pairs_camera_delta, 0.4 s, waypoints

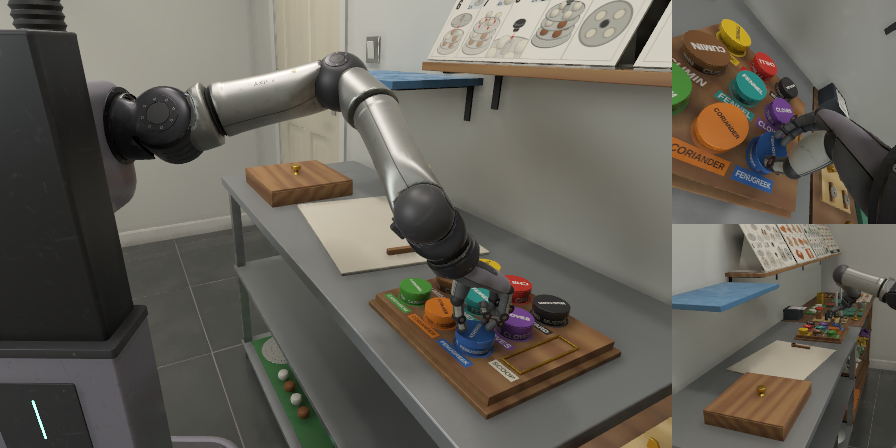R 196 138 597, 1 92 38, 98 -8 18, 25, tips 13 20 104, 20 58 106, 5 57 105, -8 34 56. Base. Camera 416, 0 -92 -38

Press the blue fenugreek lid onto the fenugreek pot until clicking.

position x=-1 y=-4 z=-2 rotation rx=+0.0 ry=-0.1 rz=+0.6 grip=-1 thumb thumb_x=-1 thumb_y=+2 thumb_z=+0 index index_x=+0 index_y=+0 index_z=-1 middle middle_x=+0 middle_y=+0 middle_z=+0 ring ring_x=+0 ring_y=+0 ring_z=+0 | base forward=+0 left=+0 turn_left=+0.0
